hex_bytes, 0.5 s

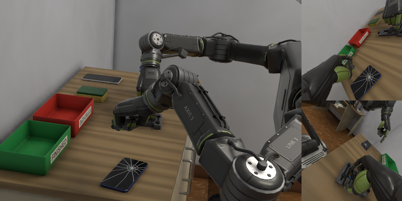R 46 580 1368, 1 100 0, 1 0 -100, 32, tips 15 13 124, 16 77 125, 6 45 63, -10 43 56, -22 42 50. L -16 510 1030, -11 99 8, 81 13 -57, 0, tips 33 -78 95, 29 -110 121, 5 -41 64, -10 -37 58, -22 -37 54. Camera 617, 2 37 93, 100 -7 0

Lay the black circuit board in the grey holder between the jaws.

7FC82D83B7E57FD7CFD20800800800800800800800800800800800800800800800800800800800800800FFF800800800800800800800800800800800800800800800
